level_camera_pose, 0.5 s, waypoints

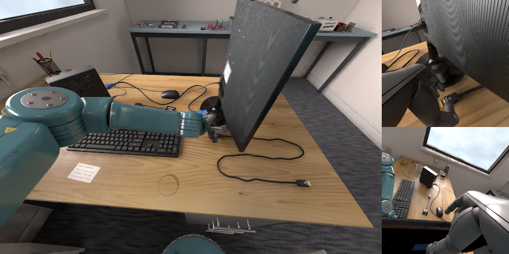R 189 19 415, -15 97 -21, -83 0 55, 49, tips 15 3 124, 16 91 125, 6 44 74. L 108 430 331, 46 88 -5, -9 -1 -100, 16, tips 17 -25 107, 17 -69 108, 6 -43 74. Base. Camera 441, 0 76 66, 100 0 0
R547505354485597479417500555049t500500500i500500500m500500500 L527608333546588495491499400016t500500500i500500500m500500500 B500500500

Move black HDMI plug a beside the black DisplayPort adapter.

R547505354485597479417500555050m500500501 L529612333546588495490499400016m499500500
